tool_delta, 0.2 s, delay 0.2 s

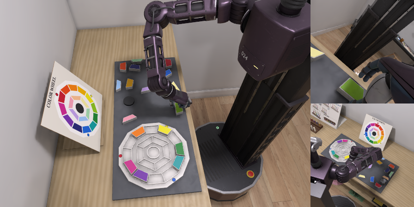R 94 847 606, 0 100 0, 100 0 8, 45, tips 12 10 104, 20 68 105, 5 68 105, -8 34 55, -17 32 50. Base. Camera 893, -1 81 59, 100 2 0

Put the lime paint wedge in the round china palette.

R501500519500500499501t500499500i500500500m500500500r500500499l500500500 B500500500
